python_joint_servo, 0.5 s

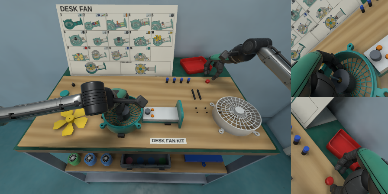R joints 60 45 -40 73 63 -63 -7, 655 -317 61, -1 0 -100, 94 33 0, 32, tips 15 24 125, 24 70 125, 6 71 125, -10 40 66, -21 39 59. L joints 71 50 -80 130 33 -81 76, 442 88 55, 1 -1 -100, -100 8 -1, 56, tips 15 -11 125, 24 -82 125, 6 -82 125, -10 -40 66, -21 -39 60. Torso joints 222. Base. Head 0 40. Camera 150 0 469, 66 0 -75, 0 -100 0
right.servo_j([1.039, 0.784, -0.690, 1.268, 1.091, -1.101, -0.120])
right.gripper.move(0.032)
right.move_thumb(0.015, 0.024, 0.125)
right.move_index(0.024, 0.070, 0.125)
right.move_middle(0.006, 0.071, 0.125)
right.move_ring(-0.010, 0.040, 0.066)
right.move_little(-0.021, 0.039, 0.059)
left.servo_j([1.238, 0.881, -1.391, 2.270, 0.584, -1.420, 1.318])
left.gripper.move(0.056)
left.move_thumb(0.015, -0.011, 0.125)
left.move_index(0.024, -0.082, 0.125)
left.move_middle(0.006, -0.082, 0.125)
left.move_ring(-0.010, -0.040, 0.066)
left.move_little(-0.021, -0.039, 0.060)
torso.move(0.222)
base.move(0.000, 0.000, 0.000)
head.move(0.003, 0.698)

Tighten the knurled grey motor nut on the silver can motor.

right.servo_j([1.039, 0.785, -0.690, 1.270, 1.091, -1.102, -0.118])
right.move_middle(0.006, 0.071, 0.126)
left.servo_j([1.219, 0.679, -1.374, 2.184, 0.537, -1.829, 1.736])
left.gripper.move(0.047)
left.move_thumb(0.015, -0.016, 0.124)
left.move_index(0.024, -0.077, 0.125)
left.move_middle(0.006, -0.077, 0.125)
left.move_ring(-0.010, -0.040, 0.065)
left.move_little(-0.022, -0.039, 0.060)
